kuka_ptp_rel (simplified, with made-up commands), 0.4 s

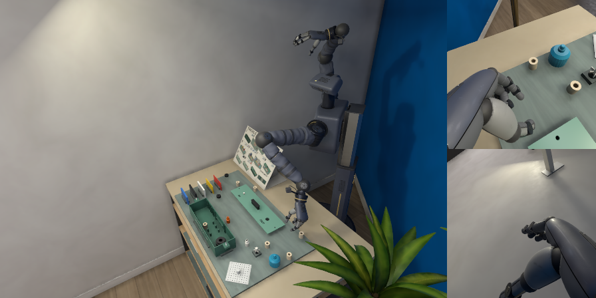R joints 163 13 -54 73 88 -104 36, 222 8 826, 68 7 -73, 59 54 60, 96, tips 15 -12 123, 21 106 124, 4 106 125, -13 107 122, -28 104 102. L joints 111 47 110 124 -35 -53 -49, 51 662 94, 47 26 -84, 74 -64 21, 23, tips 15 -20 124, 15 -73 125, 7 -44 74, -10 -40 66, -22 -39 59. Torso joints 695. Base. Camera -243 1629 1219, 47 -70 -53, -86 -51 -10

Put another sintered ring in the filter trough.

R: PTP_REL {A1 -0.06, A2 0.07, A3 0.00, A4 0.08, A5 0.00, A6 0.01, A7 0.01}
L: PTP_REL {A1 -10.49, A2 6.29, A3 10.93, A4 2.47, A5 18.04, A6 -8.18, A7 -15.82}
L: GRIP(23.0)
